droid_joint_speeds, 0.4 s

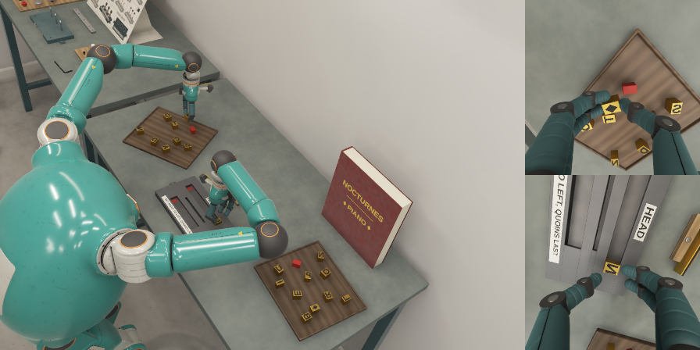R joints 110 58 -75 118 96 -87 66, 422 -96 62, 1 0 -100, 95 31 1, 29, tips 0 -24 145, 12 20 145, -12 25 146. L joints 117 73 -99 73 -71 80 -91, 594 363 67, 0 0 -100, -38 -92 0, 15, tips 0 17 144, 12 -11 145, -12 -19 147. Torso joints 412. Base. Camera -229 -929 1336, 49 50 -71, 79 -59 12

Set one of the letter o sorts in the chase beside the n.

[-0.10, 0.45, -0.02, -0.21, 0.03, 0.03, -0.67, 0.76, 0.000, 0.000, 0.000, 0.000, 0.002, 0.002, 0.000, 0.000, 0.000, 0.24, 0.02, -0.06, 0.96, -0.08, -0.15, 1.89, 1.00, 0.000, 0.000, 0.000, 0.000, 0.000, 0.000, 0.000, 0.000, 0.000, -0.002, 0.000, 0.000, 0.000]
